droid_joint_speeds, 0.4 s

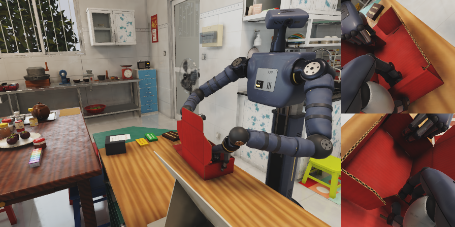R joints 44 39 -63 94 72 -51 -44, 514 -95 776, 18 -1 -98, 14 99 2, 0, tips 22 38 106, 19 52 109, 6 46 61, -10 43 56, -22 42 50. L joints 29 26 -31 91 69 -82 -64, 492 111 785, 7 -3 -100, 7 100 -3, 20, tips 17 -30 124, 23 -63 124, 6 -67 123, -10 -41 58, -22 -40 53. Torso joints 679. Base. Camera 1055 768 1299, -42 -86 -29, -89 45 -3

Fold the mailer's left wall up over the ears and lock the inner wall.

[0.00, 0.00, 0.00, 0.00, 0.00, 0.00, 0.01, 1.00, 0.000, 0.000, 0.000, 0.000, 0.000, 0.000, 0.000, 0.000, 0.000, 0.000, 0.000, 0.000, 0.000, 0.000, 0.000, 0.00, 0.00, 0.00, 0.00, 0.00, 0.00, 0.00, 0.75, 0.001, 0.021, 0.007, 0.000, -0.009, 0.001, 0.000, -0.009, 0.005, -0.002, -0.002, 0.001, 0.000, 0.000, 0.000, 0.000, 0.000, 0.000, -0.002]
